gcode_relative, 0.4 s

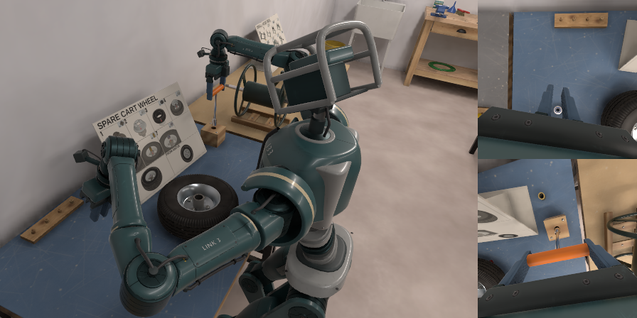R 498 -395 228, 0 0 -100, 0 -100 0, 100. L 445 335 192, 32 9 -94, -16 -98 -14, 17. Base. Camera -83 836 844, 29 -78 -56, -91 -40 10

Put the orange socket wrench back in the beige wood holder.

T1 G91 G1 X1.3 Y1.4 Z-7.7 A0.0 B0.0 C0.0 S89.7
